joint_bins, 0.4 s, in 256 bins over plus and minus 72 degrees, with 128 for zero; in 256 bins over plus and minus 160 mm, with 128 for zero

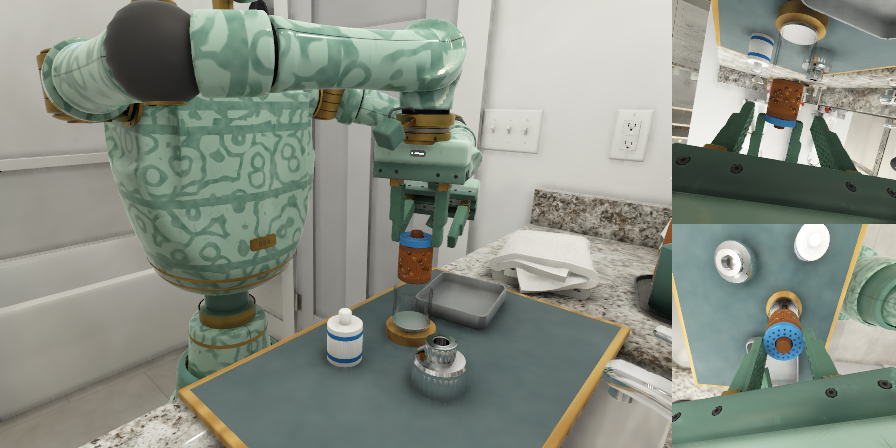R joints 100 9 -91 80 -122 110 105, 491 1 159, 0 0 -100, -94 -34 0, 41. L joints 70 52 -81 115 102 -23 159, 473 50 145, 30 -88 -38, 94 33 -1, 65. Torso joints 364. Base. Camera 781 -445 323, -67 68 -28, 71 70 1

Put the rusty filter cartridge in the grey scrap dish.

128 128 128 128 128 128 128 73 130 114 122 118 111 132 142 151 129 128 128 128
